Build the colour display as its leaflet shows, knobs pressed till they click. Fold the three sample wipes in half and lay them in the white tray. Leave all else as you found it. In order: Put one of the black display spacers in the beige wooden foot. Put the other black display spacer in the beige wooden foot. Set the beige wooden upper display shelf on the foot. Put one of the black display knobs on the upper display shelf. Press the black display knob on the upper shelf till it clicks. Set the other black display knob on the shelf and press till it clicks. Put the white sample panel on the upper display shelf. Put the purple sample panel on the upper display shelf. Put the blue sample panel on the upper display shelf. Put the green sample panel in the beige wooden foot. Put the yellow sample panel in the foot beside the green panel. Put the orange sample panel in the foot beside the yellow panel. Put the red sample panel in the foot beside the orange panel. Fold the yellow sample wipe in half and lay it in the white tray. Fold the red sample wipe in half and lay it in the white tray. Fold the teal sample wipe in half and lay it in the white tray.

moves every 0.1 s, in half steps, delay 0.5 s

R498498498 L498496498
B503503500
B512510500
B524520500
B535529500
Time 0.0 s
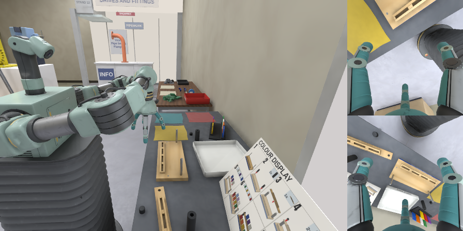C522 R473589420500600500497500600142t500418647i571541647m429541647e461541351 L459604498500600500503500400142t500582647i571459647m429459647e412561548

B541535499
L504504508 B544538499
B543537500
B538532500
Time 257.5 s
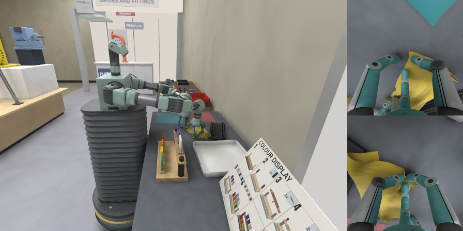C522 R548653529501600500401501512009t500490645i510506645m486508645e504576476 L529653568501600500537500593029t500523647i519489647m480488647e490589626

R496504502 Lt500505502
Lm497498502
Lm497499502
Lt500504502
hold
Lm497499501
Lt500503501
hold
Lt500503501
Lt500503501
Lm498500501
Lt500502501
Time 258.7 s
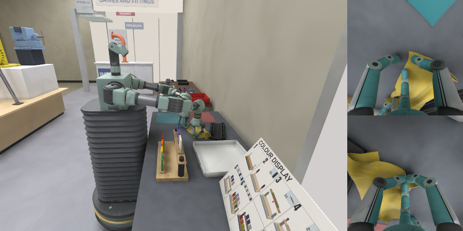C522 R548654529501600500401501512002t500492644i507505644m491506643e504576476 L530653568501600500537500593029t500523647i519489647m480488647e490589626

Lt500504501i502499500m496499501
L498502502500502500500t500514501i509495500m488495501
L498496502500506500500t500525500i516491500m478489500
L500484502500514502500t500536499i523486500m468483499
L502472502500520502500t500534496i520488499m468482496
L502468502500526502500t500513498i512493499m479488497
L502470502500532500500t500496501m499499500
L504478504500536500500t500490502m508504502
L504482502500540500500m510505502
L506486504500540500500
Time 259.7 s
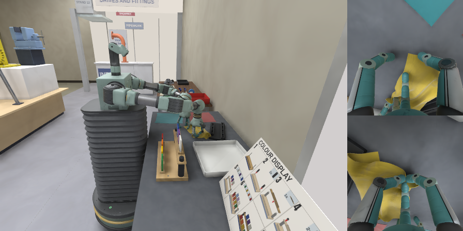C522 R548654529501600500401501512002t500493644i507505644m491506643e504576476 L530653568500600500539500592069t500546647i533481647m463480647e490589626

L506488504500542500500
L508488505500542500500
L508488505500542500500
L506490504500538500500
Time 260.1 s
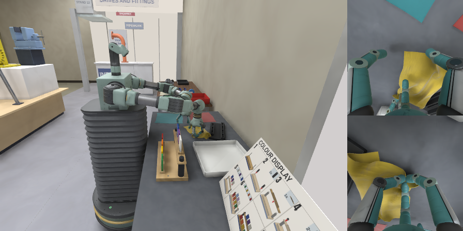C522 R548654529501600500401501512002t500493644i507505644m491506643e504576476 L530648568500600500553500584095t500555646i545474646m449471646e491585627

L506490504500534500500
L504492504500528500500
L504492502500522500500
L502494502500514500500
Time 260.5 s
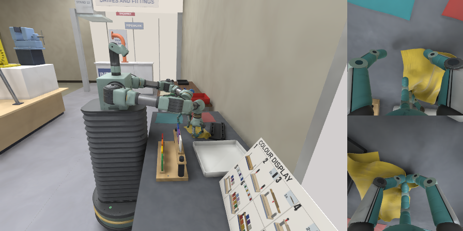C522 R548654529501600500401501512002t500493644i507505644m491506643e504576476 L531647569500600500571500570089t500553646i545474646m454474647e492582627

L500496500
hold
hold
hold
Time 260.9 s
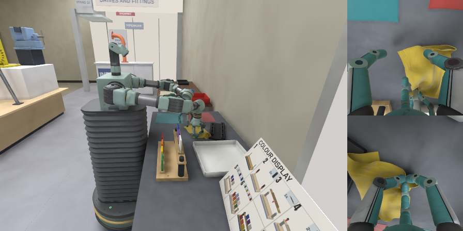C522 R548654529501600500401501512002t500493644i507505644m491506643e504576476 L533645570499600500584500555089t500553646i545474646m455474647e492579627

hold
hold
hold
hold
